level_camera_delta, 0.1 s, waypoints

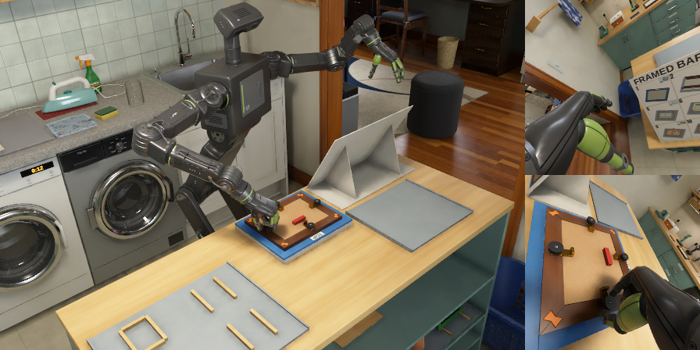R -44 1001 1376, -1 100 0, 100 1 0, 15, tips 15 26 124, 15 68 125, 7 43 73, -10 40 66, -21 39 59. L 444 730 1967, 0 100 0, -85 0 52, 96, tips 15 12 123, 21 -106 124, 4 -106 125, -13 -107 122, -28 -104 102. Base. Camera 1061, -3 50 86, 100 6 0

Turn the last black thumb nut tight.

R500499501500488499500t500500500i500499501m500501501r500500499l500499501 L501500500 B500500500
